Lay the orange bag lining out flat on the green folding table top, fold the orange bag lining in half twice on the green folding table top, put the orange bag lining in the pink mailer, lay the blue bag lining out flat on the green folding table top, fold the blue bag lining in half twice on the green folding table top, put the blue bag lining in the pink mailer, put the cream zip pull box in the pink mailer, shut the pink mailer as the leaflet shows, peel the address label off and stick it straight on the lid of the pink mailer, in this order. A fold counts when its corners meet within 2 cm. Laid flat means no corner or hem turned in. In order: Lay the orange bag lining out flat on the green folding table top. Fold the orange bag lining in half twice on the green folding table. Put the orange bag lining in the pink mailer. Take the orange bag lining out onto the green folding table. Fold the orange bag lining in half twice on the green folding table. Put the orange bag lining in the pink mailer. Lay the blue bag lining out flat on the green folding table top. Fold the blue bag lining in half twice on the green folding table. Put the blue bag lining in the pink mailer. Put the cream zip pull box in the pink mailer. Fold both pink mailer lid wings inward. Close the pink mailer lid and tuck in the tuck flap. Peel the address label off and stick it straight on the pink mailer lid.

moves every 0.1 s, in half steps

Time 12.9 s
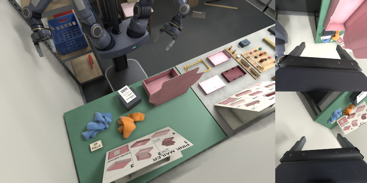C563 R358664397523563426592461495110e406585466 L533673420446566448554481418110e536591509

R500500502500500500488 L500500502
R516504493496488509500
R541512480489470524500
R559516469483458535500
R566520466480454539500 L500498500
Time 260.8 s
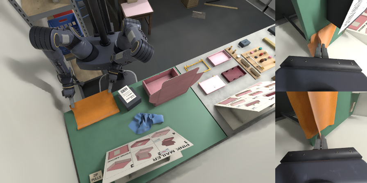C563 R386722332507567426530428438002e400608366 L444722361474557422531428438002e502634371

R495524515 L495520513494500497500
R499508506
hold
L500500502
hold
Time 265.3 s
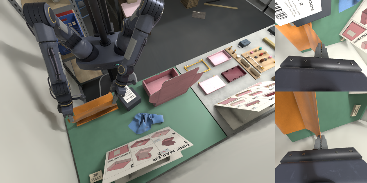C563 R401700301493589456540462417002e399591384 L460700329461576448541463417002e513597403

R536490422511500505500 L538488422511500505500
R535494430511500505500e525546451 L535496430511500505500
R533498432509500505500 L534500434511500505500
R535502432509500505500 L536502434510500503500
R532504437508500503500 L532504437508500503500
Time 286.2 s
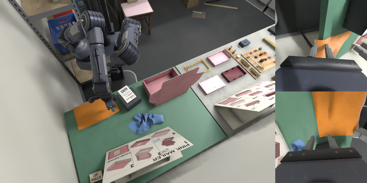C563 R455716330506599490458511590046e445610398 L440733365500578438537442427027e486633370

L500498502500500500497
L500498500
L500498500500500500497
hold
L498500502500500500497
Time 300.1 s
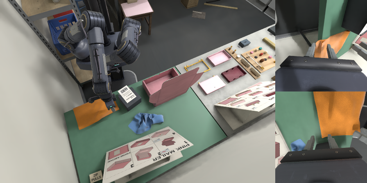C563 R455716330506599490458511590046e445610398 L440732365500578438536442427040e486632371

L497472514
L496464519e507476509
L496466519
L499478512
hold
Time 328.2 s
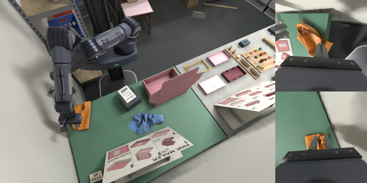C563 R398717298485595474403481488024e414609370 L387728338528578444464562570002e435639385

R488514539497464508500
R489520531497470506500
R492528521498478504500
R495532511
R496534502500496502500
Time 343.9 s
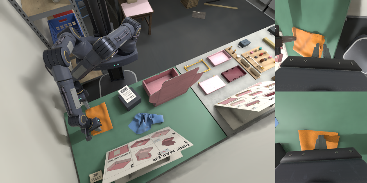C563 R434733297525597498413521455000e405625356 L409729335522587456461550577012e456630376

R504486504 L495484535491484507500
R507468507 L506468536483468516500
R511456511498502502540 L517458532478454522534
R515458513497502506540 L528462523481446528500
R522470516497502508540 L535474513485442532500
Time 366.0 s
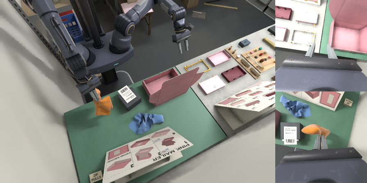C563 R441679327521589460428486432003e396578403 L574685418529582451414500449040e529648519

hold
hold
hold
hold
hold
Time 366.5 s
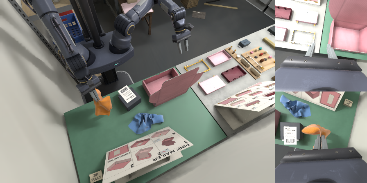C563 R441679327521589460428486432003e396578403 L574685418529582451414500449040e529648519

hold
R498498502
hold
hold
hold
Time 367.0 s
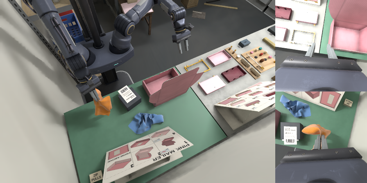C563 R441679327521589460428486432003e396578403 L574685418529582451414500449040e529648519

hold
hold
hold
hold
hold
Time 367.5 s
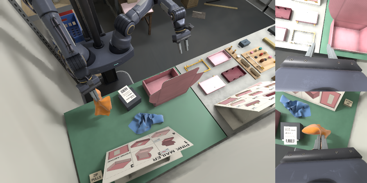C563 R441679327521589460428486432003e396578403 L574685418529582451414500449040e529648519

hold
hold
hold
hold
hold
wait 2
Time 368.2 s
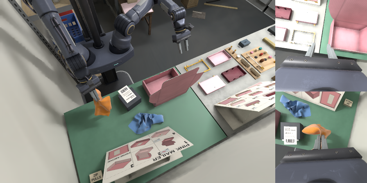C563 R441679327521589460428486432003e396578403 L574685418529582451414500449040e529648519

hold
hold
hold
hold
hold
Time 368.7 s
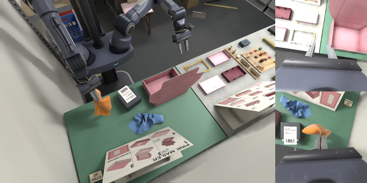C563 R441679327521589460428486432003e396578403 L574685418529582451414500449040e529648519

R520488515498490502500
R544476533495478505500
R569466549493466507500
R580462557493460509500
R590468558493458507500
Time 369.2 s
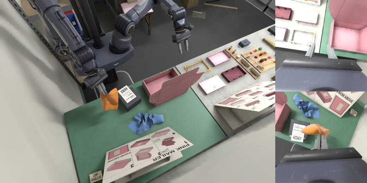C563 R454673336525588461445480419003e396577408 L574685418529582451414500449040e529648519

R596476559491460507500e525504524
R597486557491462507500e539508522
R599490557491464505500
R599492555491466505500
R599494555491466505500
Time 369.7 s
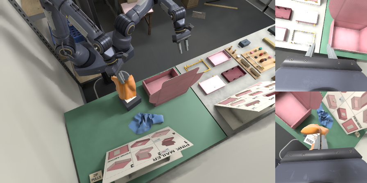C563 R480669351533587463476470408003e405580413 L574685418529582451414500449040e529648519

R601496556491464505500
R601498556491464503500
R601498556491464503500
R599498555491466503500
R599498555492466501500e556526506
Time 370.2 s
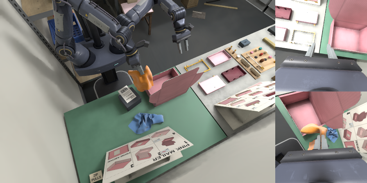C563 R506669365540586468507462408003e419585413 L574685418529582451414500449040e529648519

R599500557494466501500
R599502557494466501500
R597504555494468499500
R586516549492470499500
R571530541492476499500
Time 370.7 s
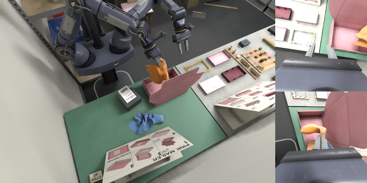C563 R532670380547585475533457416003e433593413 L574685418529582451414500449040e529648519

R541548524494486497500
R517564511494492497500
R500574502494498497500
R496574499494500497500
R496572497494500497500
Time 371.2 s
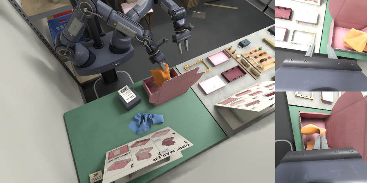C563 R538687383550583474538452421003e442601415 L574685418529582451414500449040e529648519

R499570496494500497500
R502566488494500497500
R507556479495500495500
R510550471494500497500
R513548470494500497500
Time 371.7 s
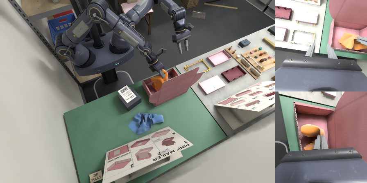C563 R540703379552580470537448423003e450609416 L574685418529582451414500449040e529648519

R513550468494500497500
R511548467492500497500
R513548466492498497500
R513546466494498497500
R513542466496500497500
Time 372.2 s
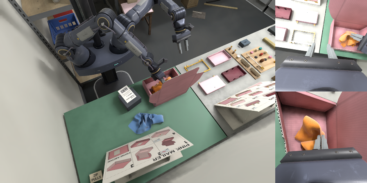C563 R544716370554577466536443426003e457621413 L574685418529582451414500449040e529648519

R513536468496500497500
R513530468496500497500
R513528468496500497500
R513528468
R513524470498500498500
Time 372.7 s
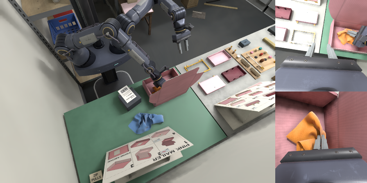C563 R548725361555576464535441428003e461631408 L574685418529582451414500449040e529648519

R507514479
hold
hold
hold
hold
hold
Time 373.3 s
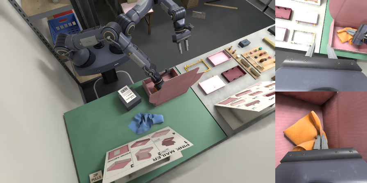C563 R549727358555575464534440428003e462633406 L574685418529582451414500449040e529648519

R494478511502500500500
R489458523506500501500
R486442528508498501500
R484440528510498503500
R483432532514498504500e471444492
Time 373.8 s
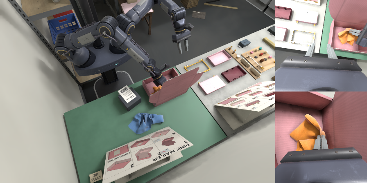C563 R547717363554578468536444425003e458623405 L574685418529582451414500449040e529648519

R482424536516498504500e463440488
R480416539517498507500
R478412539519498507500
R478406541523498508500
R478412541523498508500
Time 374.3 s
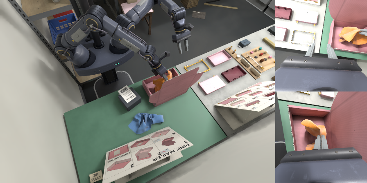C563 R542696373551584482539459418003e446607401 L574685418529582451414500449040e529648519

R480420537523498506500
R482428536523500506500
R483434534523500506500
R482438536525498506500
R483442532525498506500
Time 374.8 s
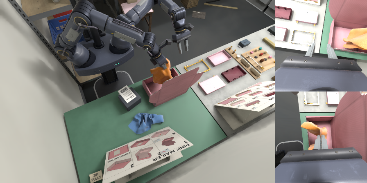C563 R538678382546589501542479412002e438600395 L574685418529582451414500449040e529648519

R484450528521498505500
R489468517514500504500
R495486509
hold
hold
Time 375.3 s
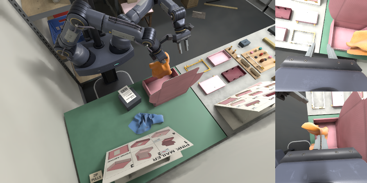C563 R536671386543589510543490410002e436598393 L574685418529582451414500449040e529648519

hold
hold
hold
hold
hold
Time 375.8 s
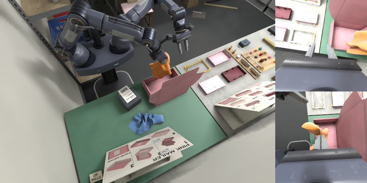C563 R536671386544589510542490410002e436598393 L574685418529582451414500449040e529648519

hold
hold
hold
hold
hold
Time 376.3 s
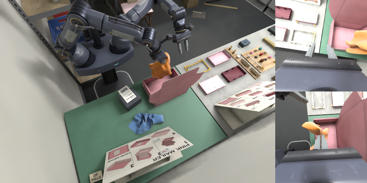C563 R536671386544589510542490410002e436598393 L574685418529582451414500449040e529648519

hold
hold
hold
hold
hold
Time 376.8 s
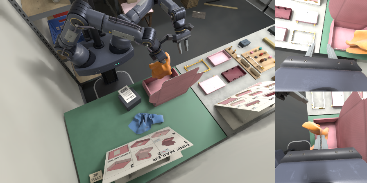C563 R536671386544589510542490410002e436598393 L574685418529582451414500449040e529648519

hold
hold
hold
hold
hold
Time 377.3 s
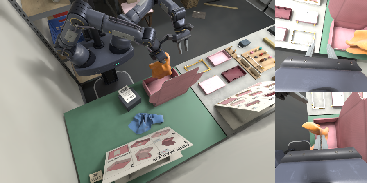C563 R536671386544589510542490410002e436598393 L574685418529582451414500449040e529648519

hold
hold
hold
hold
R486500526
R472502554498500500500
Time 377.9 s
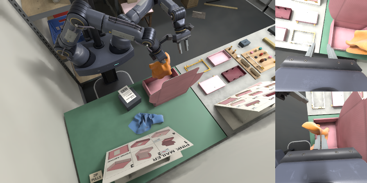C563 R535671388543589510542490410002e435598394 L574685418529582451414500449040e529648519

R459500581496500497500e472464552
R454504590494498497500
R457520585492498497500
R463540569488500496500
R478560539485500494500
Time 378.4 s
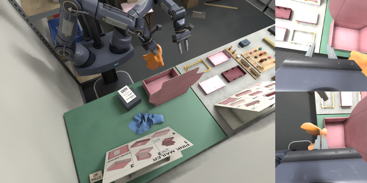C563 R526676408546589505543483411002e428590408 L574685418529582451414500449040e529648519

R492572515483500491500
R499576496479500491500
R504568484477500489500
R510558475475500488500
R513550466474500488500
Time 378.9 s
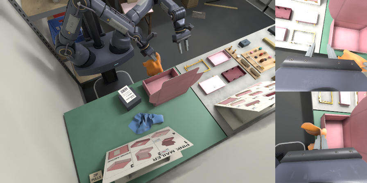C563 R526694407554584489540463416002e435595420 L574685418529582451414500449040e529648519

R516544462471500490500
R516542460473502490500
R518538458475502488500
R519534454475502488500
R519530454477502490500
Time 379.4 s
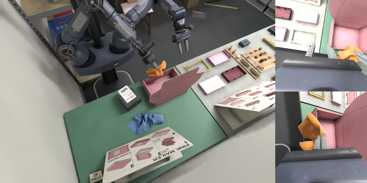C563 R531705396561574471535442427002e444607435 L574685418529582451414500449040e529648519

R519526454481500493500
R519522452485500494500
R519518452487502494500
R517516454488502496500
R518512458492502499500
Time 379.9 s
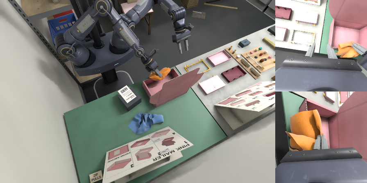C563 R537711385564566460531431435003e451619439 L574685418529582451414500449040e529648519

R516510458496502499500
R516510462496502499500
R510506477
R501500490
hold
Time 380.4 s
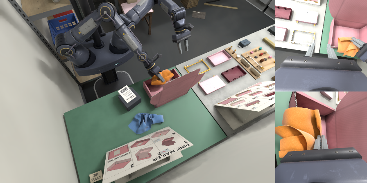C563 R541713377563565458531429436002e455623435 L574685418529582451414500449040e529648519

hold
R498498502
hold
hold
R498496502
hold
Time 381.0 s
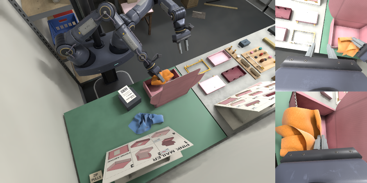C563 R540713377563565458530429436002e455623435 L574685418529582451414500449040e529648519

hold
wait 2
R503488490502500500500
R509476479504498503500
R513470470506498503500
R513472468506498503500
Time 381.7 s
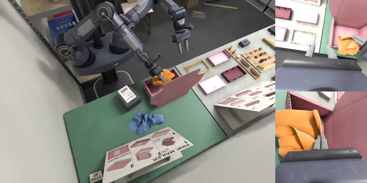C563 R542709374563567460532431435002e454619428 L574685418529582451414500449040e529648519

R513478466
R516484464504500501500
R516492462
R516496458
R518500462500500502500
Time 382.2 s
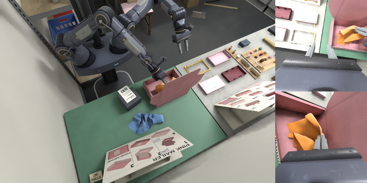C563 R547706364562569462533433433002e455617414 L574685418529582451414500449040e529648519

R516504462
R513512468502502502500
R510522471
R506532485502502502500
R501540494504500503500
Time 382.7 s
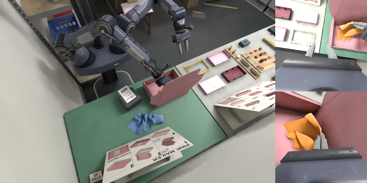C563 R551711356560571462534435432002e458624405 L574685418529582451414500449040e529648519

R498542498504502503500
R498542500
R498540502502502502500
R498536502
R498534500502500502500
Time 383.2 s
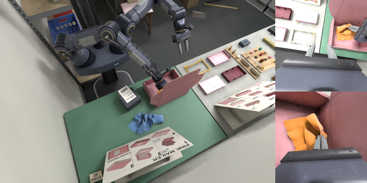C563 R551722356557573463534437430002e461631404 L574685418529582451414500449040e529648519

R496532499502500502500
R498520500
hold
R498498502
hold
R498498502500500500528
hold
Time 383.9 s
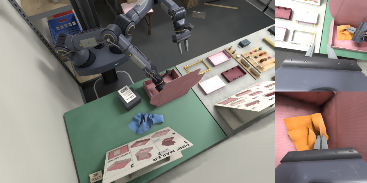C563 R551726356557574463535438429002e462634403 L574685418529582451414500449040e529648519

hold
hold
hold
hold
R496494501
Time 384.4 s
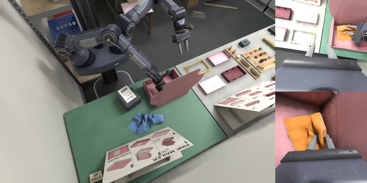C563 R551726356557574463535438429030e462634403 L574685418529582451414500449040e529648519

R491472503
R487444506502502500500
R473418516508510499500
R458408526516520498500
R444408534525528498500
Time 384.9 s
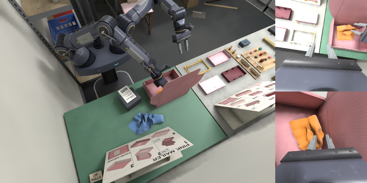C563 R546712358554576464530442424030e456621405 L574685418529582451414500449040e529648519

R440410537529532498500e449418529
R446424534526530500500e455434528
R457440528522526499500
R475466516
R489486506504506501500
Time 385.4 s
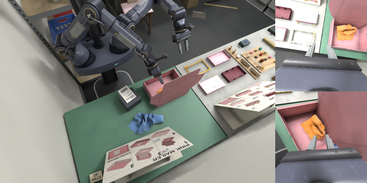C563 R535695366548582468510459410030e446605410 L574685418529582451414500449040e529648519

hold
hold
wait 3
R496498499
hold
hold
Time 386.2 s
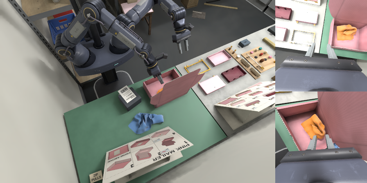C563 R535695366547582468510459409030e446605411 L574685418529582451414500449040e529648519

hold
R474496488509506497500
R445492476517512494500
R419488461524518491500
R407488458526520492500
